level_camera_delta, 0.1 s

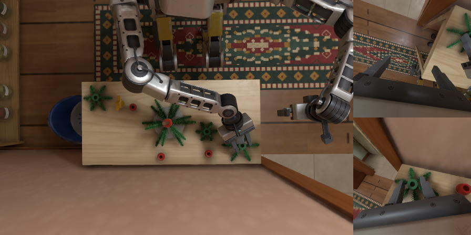R 212 991 -89, 37 67 -65, -87 0 -50, 41. L 379 914 29, 0 100 0, -100 0 -7, 110. Camera 1836, -3 100 1, 100 3 0

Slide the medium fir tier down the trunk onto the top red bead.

R500502499 L500500500
